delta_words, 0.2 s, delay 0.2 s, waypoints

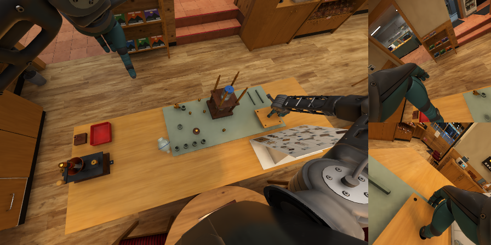R 623 763 379, 2 100 -8, 97 0 26, 56, tips 15 10 124, 24 82 125, 7 81 126, -10 40 66. L -158 232 280, 0 100 0, 52 0 -86, 96, tips 15 12 123, 21 -106 124, 4 -106 125, -13 -107 122. Head -31 67. Camera 795, 0 92 39, 100 0 0

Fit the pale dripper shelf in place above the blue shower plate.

R left 7 up 28 away 2 close 17t501525496i499487498m500488497r500500493 L right 0 tipaway 0
